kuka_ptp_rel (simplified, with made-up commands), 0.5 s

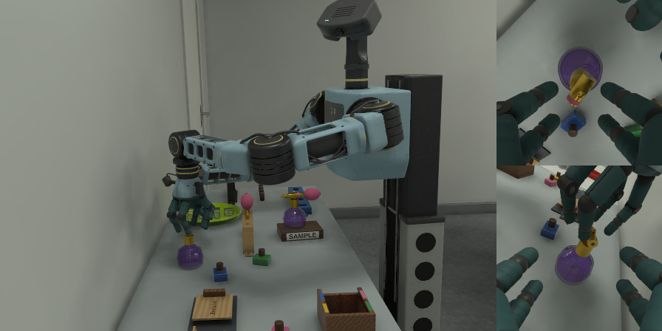R joints 36 26 -36 75 107 -70 -12, 522 -27 112, -2 94 -34, 91 16 38, 76, tips 19 -46 131, 19 46 131, -19 47 131, -19 -47 131. L joints 79 21 -82 79 -101 92 -76, 524 69 119, 0 0 -100, -68 -73 0, 39, tips 18 28 131, 19 -28 131, -19 -28 131, -19 28 131. Torso joints 694. Base. Camera 466 1293 531, -8 -98 -21, -100 9 -4

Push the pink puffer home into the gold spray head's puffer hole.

R: PTP_REL {A1 2.41, A2 10.89, A3 2.94, A4 17.85, A5 -5.17, A6 -5.32, A7 -17.99}
R: GRIP(75.9)
L: PTP_REL {A1 -1.83, A2 -2.34, A3 2.96, A4 -1.77, A5 -2.86, A6 1.77, A7 53.69}
L: GRIP(39.1)
